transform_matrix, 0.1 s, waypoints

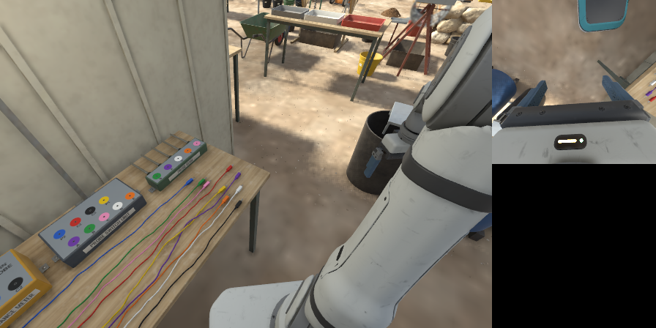R 382 -299 266, 0 0 -100, 0 100 0, 110. Base. Camera 5 142 732, 69 -7 -72, -9 -100 0
matrix: -1.000 0.000 0.001 0.382 0.000 1.000 -0.001 -0.299 -0.001 -0.001 -1.000 0.266; gripper: 0.110
base: 0.000 0.000 0.000

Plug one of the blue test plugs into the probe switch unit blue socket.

matrix: -1.000 0.000 0.000 0.381 0.000 1.000 -0.001 -0.300 0.000 -0.001 -1.000 0.267
base: 0.017 -0.001 0.016
